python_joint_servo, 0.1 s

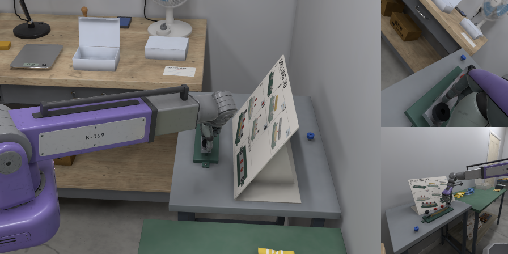R joints -13 81 108 36 -72 -81, 612 243 907, 1 -1 -100, 8 100 -1, 23, tips 15 19 122, 15 77 123, 6 36 87, -8 31 79, -18 32 71. Torso joints 696. Base. Camera 188 -968 1844, 24 79 -57, 96 -29 1
arm.servo_j([-0.229, 1.422, 0.108, 0.635, -1.261, -1.412])
arm.gripper.move(0.023)
arm.move_thumb(0.015, 0.019, 0.122)
arm.move_index(0.015, 0.077, 0.123)
arm.move_middle(0.006, 0.036, 0.087)
arm.move_ring(-0.008, 0.031, 0.079)
arm.move_little(-0.018, 0.032, 0.071)
torso.move(0.696)
base.move(0.000, 0.000, 0.000)

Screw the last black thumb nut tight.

arm.servo_j([-0.236, 1.436, 0.168, 0.625, -1.590, -1.819])
arm.gripper.move(0.014)
arm.move_thumb(0.015, 0.022, 0.122)
arm.move_index(0.015, 0.066, 0.122)
arm.move_ring(-0.008, 0.031, 0.077)
arm.move_little(-0.018, 0.033, 0.071)
